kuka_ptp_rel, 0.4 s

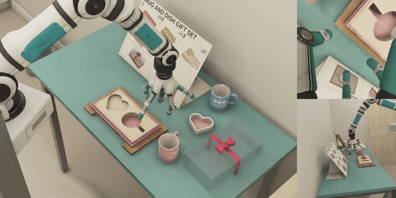R joints 36 53 93 0 35 -90, 515 -328 112, -2 1 -100, 58 81 0, 91, tips 0 -54 147, 113 -36 129, 31 43 147, -31 43 147, -113 -36 129. Torso joints 869. Base. Camera -552 -773 1402, 61 29 -74, 44 -90 1

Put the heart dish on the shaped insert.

PTP_REL {A1 4.86, A2 9.40, A3 -18.37, A4 0.52, A5 8.54, A6 -7.48}
GRIP(93.2)
